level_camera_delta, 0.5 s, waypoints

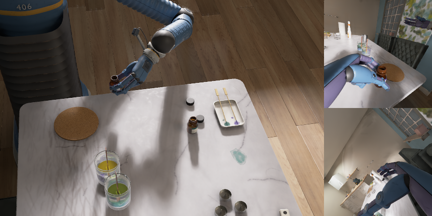R -492 886 856, 97 -9 -21, -21 -1 -98, 116, tips 15 -27 139, 23 111 142, 6 111 142, -11 111 137. L -146 1149 1182, -81 58 -10, -5 10 99, 40, tips 15 -17 145, 24 -71 142, 6 -72 142, -9 -36 58. Camera 1243, 2 73 68, 100 -2 0

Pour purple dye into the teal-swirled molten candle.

R500501499 L525472413500493490485t501493500i499506498m500505499r500501500
